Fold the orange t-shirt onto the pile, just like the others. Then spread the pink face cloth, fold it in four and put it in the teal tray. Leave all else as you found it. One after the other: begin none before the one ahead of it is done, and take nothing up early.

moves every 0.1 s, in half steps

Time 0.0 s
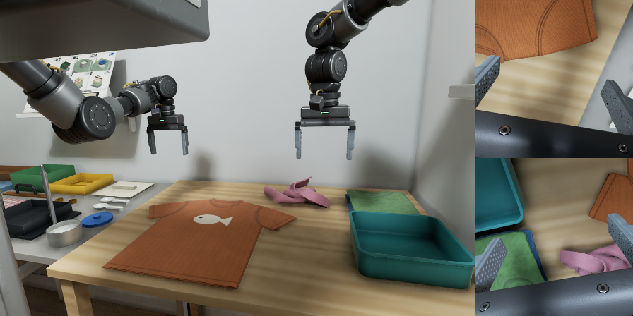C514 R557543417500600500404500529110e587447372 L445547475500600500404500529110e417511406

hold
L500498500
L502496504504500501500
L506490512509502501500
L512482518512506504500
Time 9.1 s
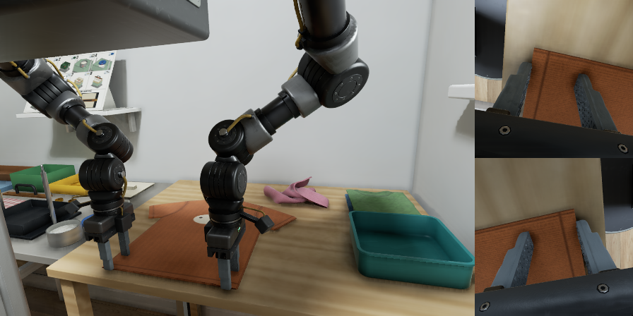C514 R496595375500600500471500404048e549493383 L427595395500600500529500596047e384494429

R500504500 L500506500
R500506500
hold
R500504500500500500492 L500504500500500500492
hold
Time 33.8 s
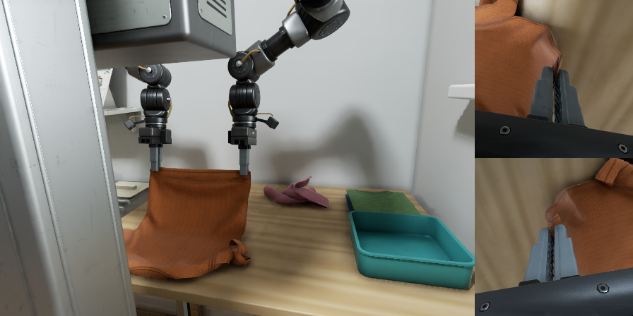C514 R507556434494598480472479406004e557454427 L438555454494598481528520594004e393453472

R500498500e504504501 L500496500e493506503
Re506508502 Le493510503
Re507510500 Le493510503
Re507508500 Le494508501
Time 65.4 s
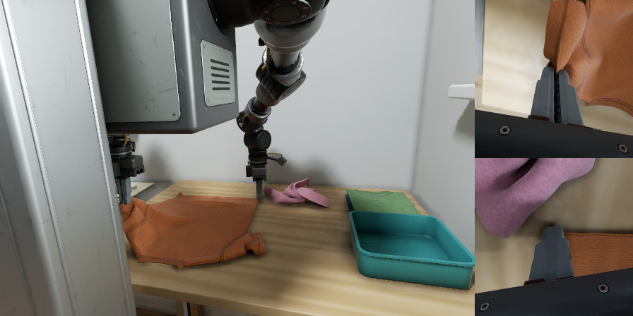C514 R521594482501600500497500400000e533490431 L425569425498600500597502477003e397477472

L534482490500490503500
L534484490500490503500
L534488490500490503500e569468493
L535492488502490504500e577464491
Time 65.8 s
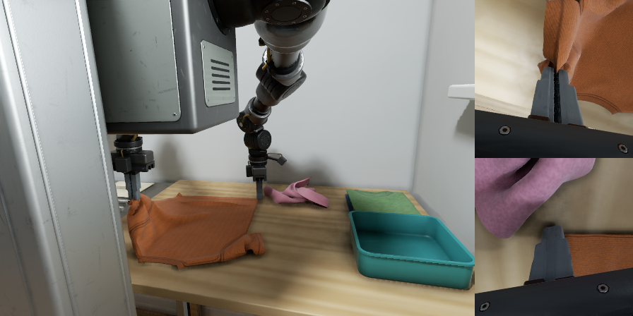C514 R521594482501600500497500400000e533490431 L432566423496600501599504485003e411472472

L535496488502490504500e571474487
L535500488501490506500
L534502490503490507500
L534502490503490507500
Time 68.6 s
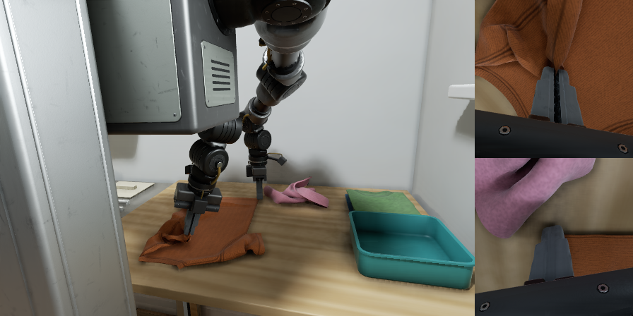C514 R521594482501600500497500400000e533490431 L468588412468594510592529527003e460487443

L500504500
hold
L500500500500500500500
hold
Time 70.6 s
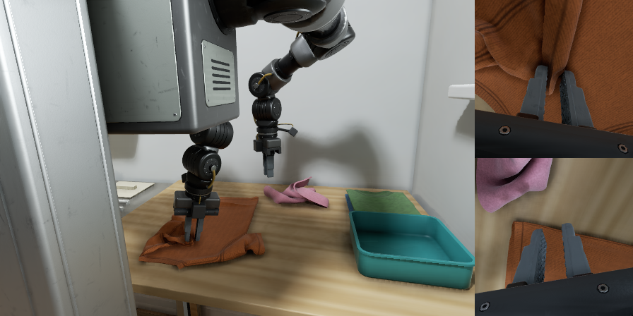C514 R528567465500600500527500404019e561466427 L469593413480598506595517527016e453491448

R531472453499480502503 L504500501497500493504
R532476452500480500500e546466474 L506500502497500493500
R529478452500480500503 L506498502497500490504e478506514
R522482455497480500500 L504498501497500490500
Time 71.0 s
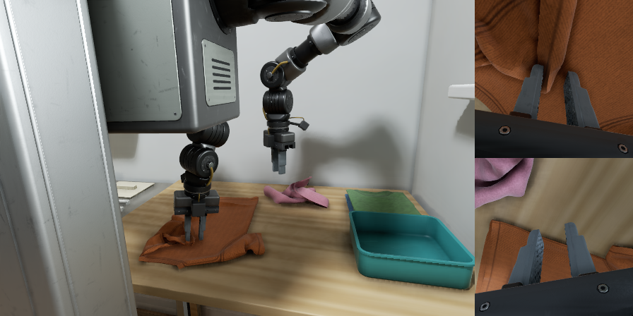C514 R535562455500600500542500409025e571459421 L471593414486599504596512527024e450491451

R518488457497480500500 L503500502497500493500
R516490460500480500500 L505500503497500493500
R514492463500482500503 L507500500499500492505
R510494465500482500500 L507498500499500492500
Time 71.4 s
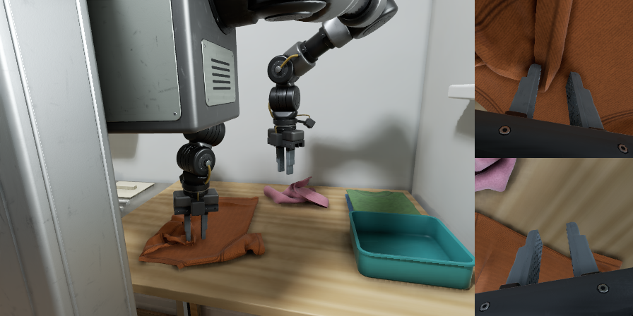C514 R538560446500600500555500416028e578457416 L472593414492600502596507527029e446492453

R508494464498480499500 L506498502497500493503
R507494466498482499500 L508498503497500493500e481508509
R506496467500482500503 L508498503497500493500e479512509
R505496469499482502500 L510496503497500493500e481506509
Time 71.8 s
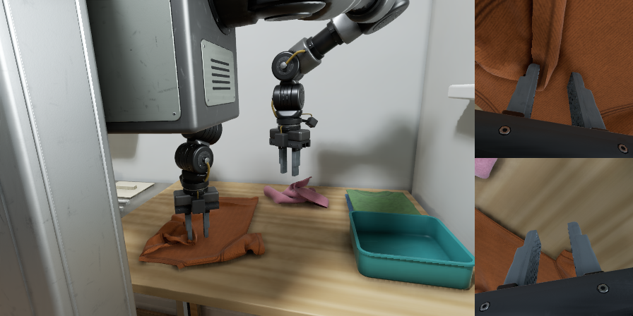C514 R540559439500600500566500425031e582455412 L474592415497600500596503527032e443493455

R505496472499484502500 L513496502497500493500
R504496473500484500500 L515496503
R503498475500486500500 L518494506501500498503
R502498477500486500500 L520498507
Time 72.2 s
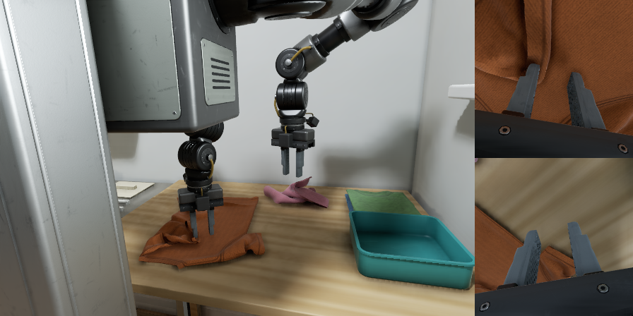C514 R541558433500600500574500433031e585454410 L478591416500600500596500526032e442493455

R500500476500486500503 L518508506
R501500478500488500500 L515512503
R500500483500490500500 L513514502
R498500489 L509510501
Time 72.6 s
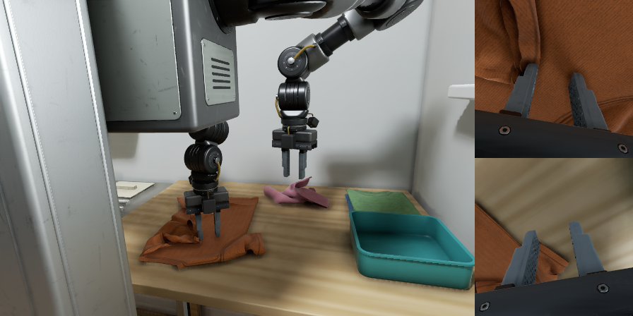C514 R541558429500600500580500440034e587454408 L481594416499600500596501526035e444494454

R499500494498498499500
hold
hold
hold
hold
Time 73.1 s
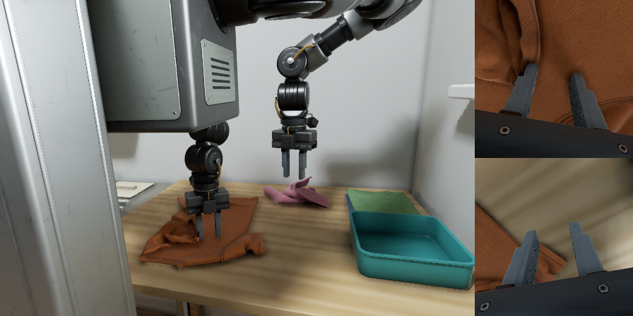C514 R541558429500600499580499440034e586454408 L481594416500600500596500526035e444494454

L498484503500502500500
L497468508500504500500
L495460511500504500500
L492460511500506500500
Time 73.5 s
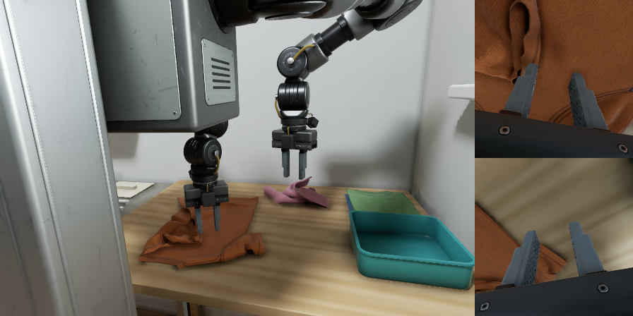C514 R541558429500600499580499440034e586454408 L480588418500600500597500524035e443490456

L492460514500506500500
L493464517498506499500
L489472522500508500500
L485478524500510500500
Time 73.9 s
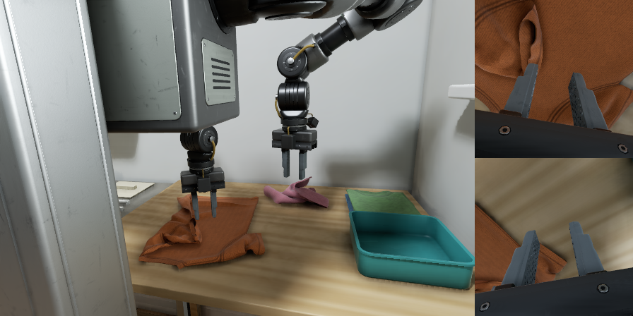C514 R541558429500600499580499440034e586454408 L478581422500600500598500519035e440483460

L481482531500512500500
L477482535500514500500
L474482540500514500500e468468521
L472482544500514500500
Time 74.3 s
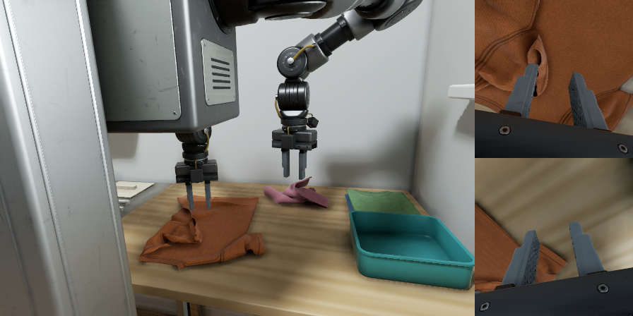C514 R541558429500600499580499440034e586454408 L474577429500600500600500509035e434478464

L470482550500516500500
L467484553500516500500
L465488556500516500500
L463488559500516500500
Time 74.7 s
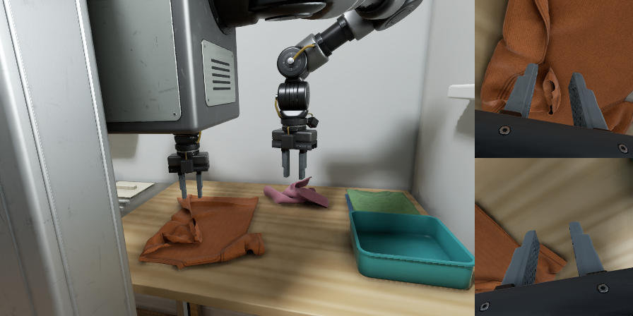C514 R541558429500600499580499440034e586454408 L467573441500600500600500497035e423472469

L463490559500514500500
L466492559500514500500
L467494557499516502500
L468496556500516500500
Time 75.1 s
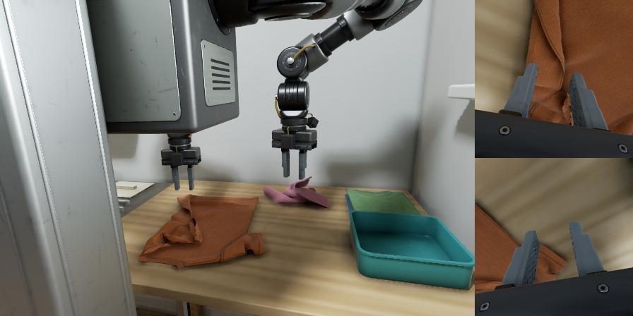C514 R541558429500600499580499440034e586454408 L459571454500600499599500485035e411468472

L472498554500514500500
L476502551500514500500
L478506548500514500500
L481508548500514500500e484492501
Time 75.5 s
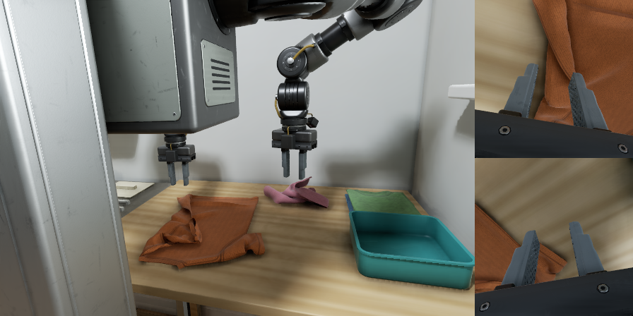C514 R541558429500600499580499440034e586454408 L453572465500600499597500474035e404467473

L481510548500514500500
R500500500 L480512545503512500500
L483514542501512498500
L485514541500512500500e486512500
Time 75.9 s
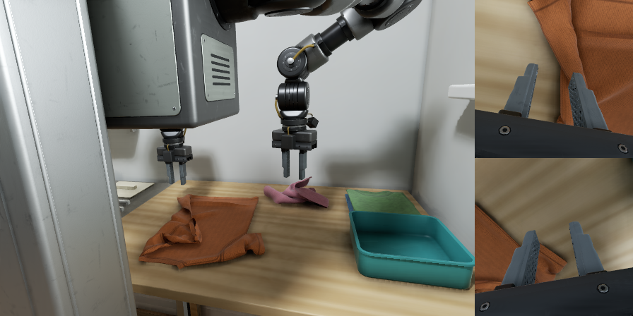C514 R541558429500600499580499440034e586454408 L449574475500600499593500464035e401466473

L485514538500510500500e487522501
L487514535500510500500e490522500
L488514534502510501500
L490514527502508501500
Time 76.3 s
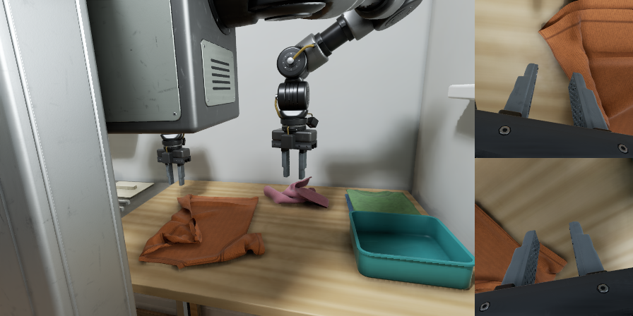C514 R541558429500600499580499440034e586454408 L446578483500600499590500457035e399471473

L496508517501504498500
L498502506
hold
L500498500
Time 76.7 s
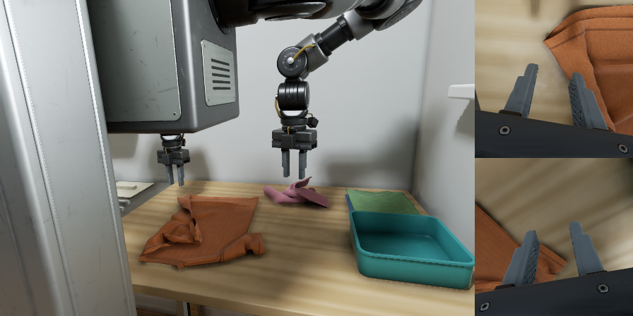C514 R541558429500600499580499440034e586454408 L445579486500600500589500455035e399471473

hold
hold
L500500500500494500500
L502502501500486500500
L502504501500482500500
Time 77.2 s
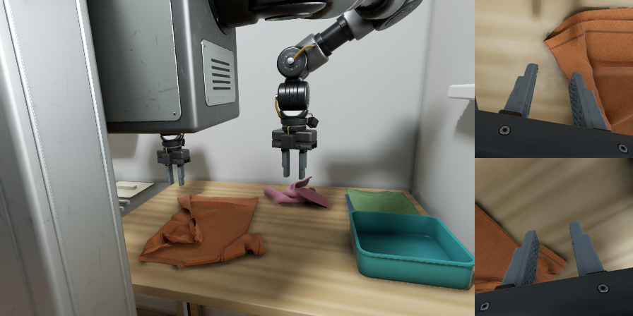C514 R541558429500600499580499440034e586454408 L446579486500600500592500460035e399472473

L502504501500482500500
L502506501500480500500
L502508501500478500500
L503510502499476502500
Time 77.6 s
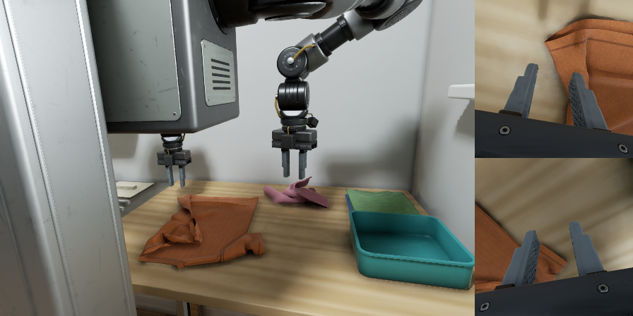C514 R541558429500600499580499440034e586454408 L446580486500600500597500474035e399474473

L503512502499476502500
L504516501502474501500
L504518501502474501500
L503516502500476500500
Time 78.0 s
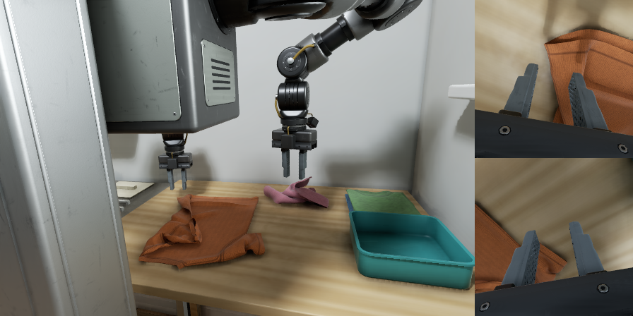C514 R541558429500600499580499440034e586454408 L447584487499600500600501494035e400478472

L503516502500476500497
L503520502500476500500
L503520502501476498500
L503522500501478498500
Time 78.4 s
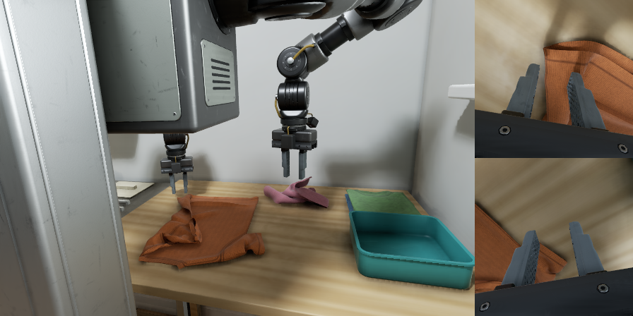C514 R541558429500600499580499440034e586454408 L448588487500600500599500512032e401482471

L504522501500482500500
L504522501500484500500
L503520500502486501500
L502512501502490501500
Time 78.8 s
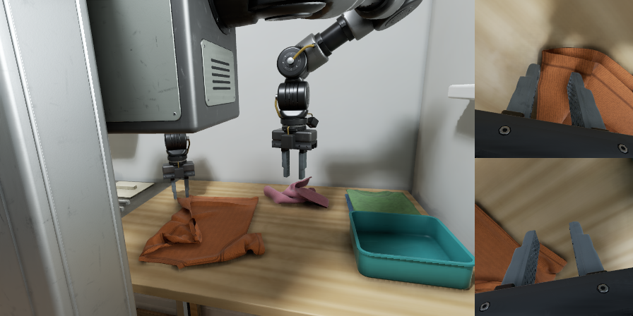C514 R541558429500600499580499440034e586454408 L449592487500600500597500525032e403487470

L500504500500496500500
hold
hold
hold
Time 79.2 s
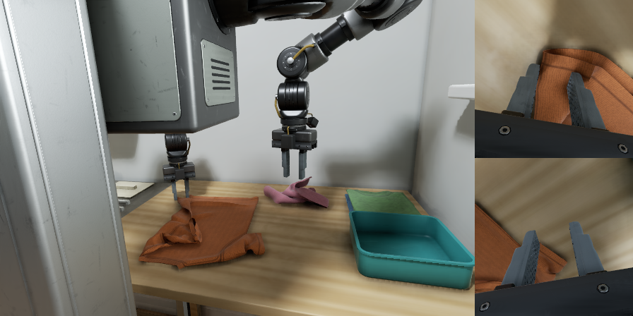C514 R541558429500600499580499440034e586454408 L449593487500600500596500527032e403487470

L500502500
L500504500
L500504500
L500504500
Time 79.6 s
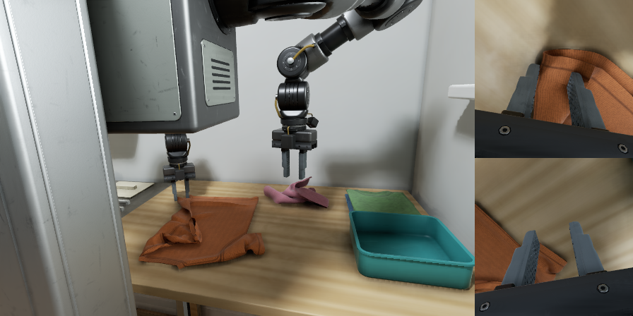C514 R541558429500600499580499440034e586454408 L449594487500600500596501527032e403488470

L500506500
L500506500
L500506500
L500506500
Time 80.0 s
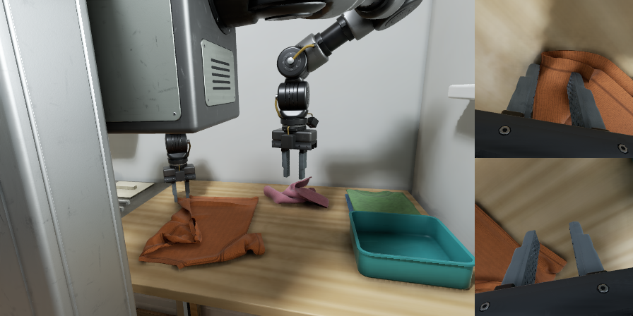C514 R541558429500600499580499440034e586454408 L449595487500600500596500527032e403489469

hold
hold
hold
L498506499
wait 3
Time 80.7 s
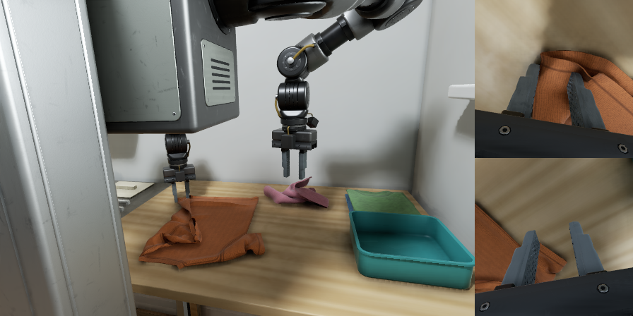C514 R541558428500600499580499440034e586454408 L449595487500600500596500527032e403489469

L497506500499500502493
hold
L498504499500500500490
L498504499
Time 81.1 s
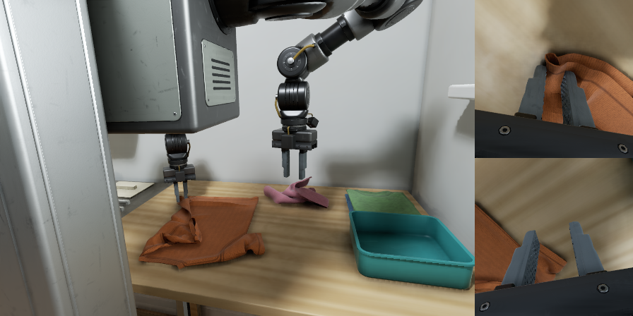C514 R541558429500600499580499440034e586454408 L449595488500600500596500526018e403489469

L498504499500500503509
L498504499
hold
hold
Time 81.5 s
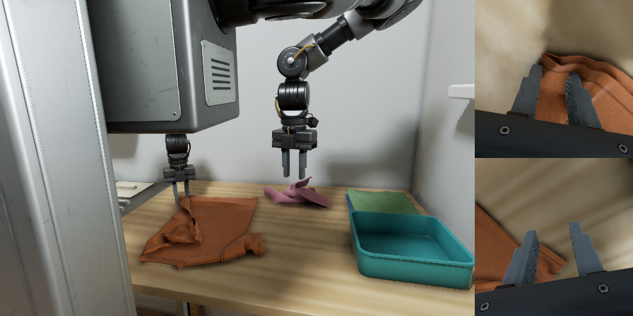C514 R541558429500600499580499440034e586454408 L449595487499600500596501526027e404489469

L498504499500500500494
L498506499
hold
hold
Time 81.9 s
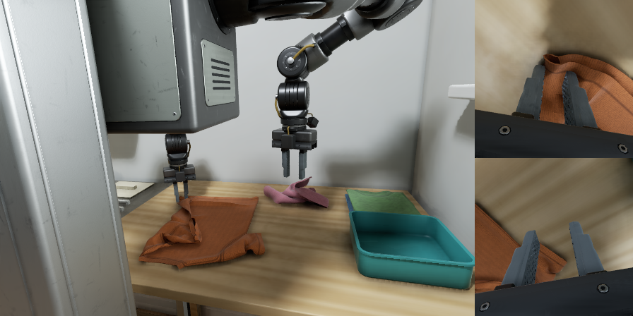C514 R541558428500600499580499440034e586454408 L449595488500600501596500526021e403489469

L498506499499500502496
hold
L498506499500500500495
hold
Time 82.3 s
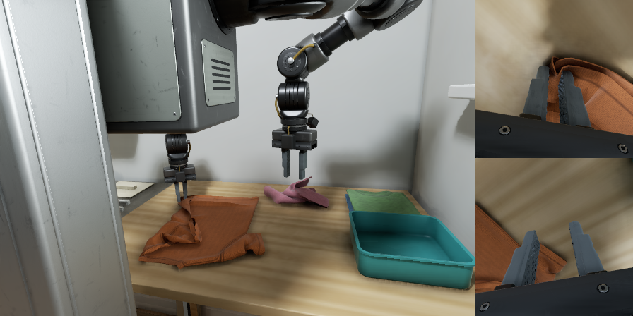C514 R541558428500600499580499440034e586454408 L449595488500600501596500526012e404489469

L497506498499500502496
hold
L497506498500500500497
hold
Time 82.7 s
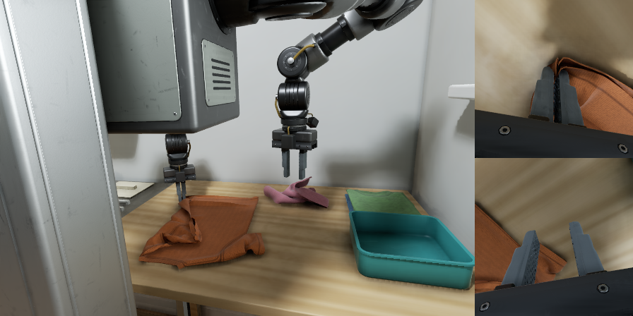C514 R541558429500600499580499440034e586454408 L449595488500600501596500526003e403489469

hold
hold
hold
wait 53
L499504502499502502500
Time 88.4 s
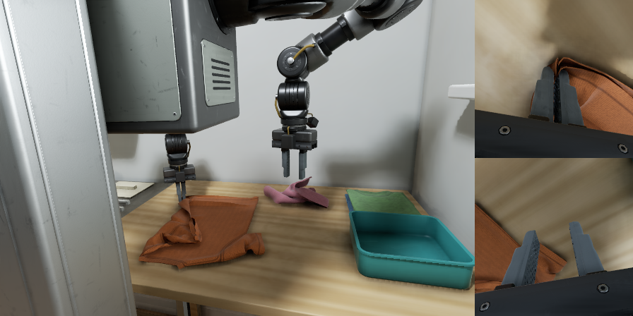C514 R541558429500600499580499440034e586454408 L449595488500600501597500526003e403489469

L499502504497506500500
L500500507499508502500
L500496507500508500500
L503494507500508500500
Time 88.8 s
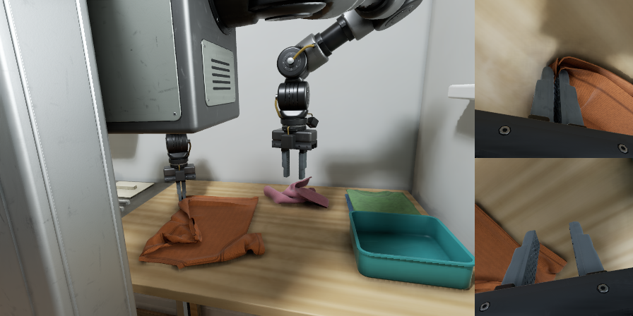C514 R541558429500600499580499440034e586454408 L449595489500600500598500520003e404488469

L504492508500510500500
L505490506500510500500
L505490506500510500500
L504490508500512500500
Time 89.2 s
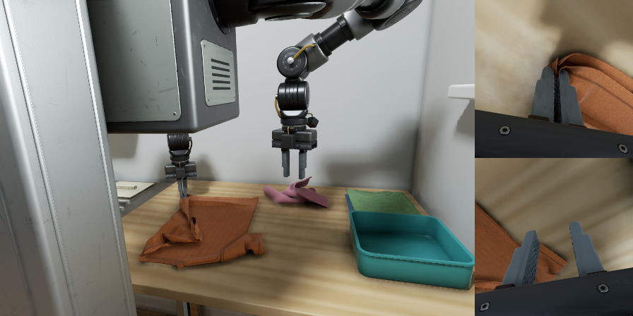C514 R541558429500600499580499440034e586454408 L450593491500600500599500513003e406487470

L504490508500512500500
L504490508499512502500
L506488509499512502500
L510486507500512503500
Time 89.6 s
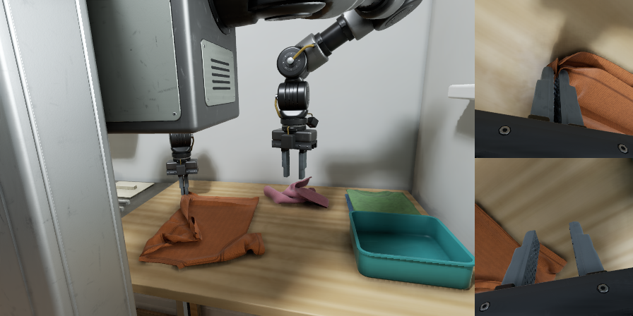C514 R541558429500600499580499440034e586454408 L451590492499600499600501503003e408485470

L513484506500512503500
L515484506500512503500
L517486504500512503500
L518488503502512504500
